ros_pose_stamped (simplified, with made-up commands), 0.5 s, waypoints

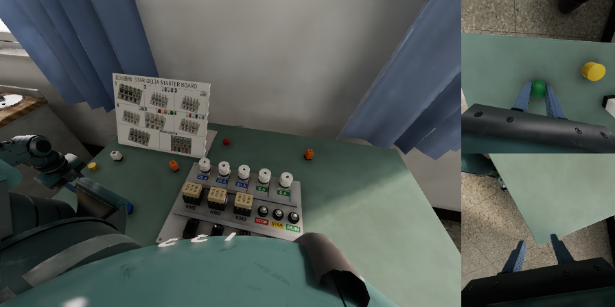R 300 -449 170, 0 1 -100, 100 0 0, 50. L 175 660 17, 2 -1 -100, 100 4 2, 28. Base. Head 25 47. Camera 102 34 549, 62 29 -73, 42 -91 0
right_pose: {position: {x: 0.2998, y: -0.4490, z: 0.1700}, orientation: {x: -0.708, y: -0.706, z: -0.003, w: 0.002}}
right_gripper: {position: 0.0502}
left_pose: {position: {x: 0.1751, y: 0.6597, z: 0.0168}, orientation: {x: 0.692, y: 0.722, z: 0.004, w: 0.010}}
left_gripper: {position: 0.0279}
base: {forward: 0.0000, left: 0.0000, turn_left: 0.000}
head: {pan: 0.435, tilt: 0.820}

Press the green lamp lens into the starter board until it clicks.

left_pose: {position: {x: 0.1771, y: 0.6479, z: 0.0941}, orientation: {x: 0.692, y: 0.722, z: 0.004, w: 0.010}}
left_gripper: {position: 0.0012}
base: {forward: 0.0000, left: 0.0001, turn_left: 0.000}
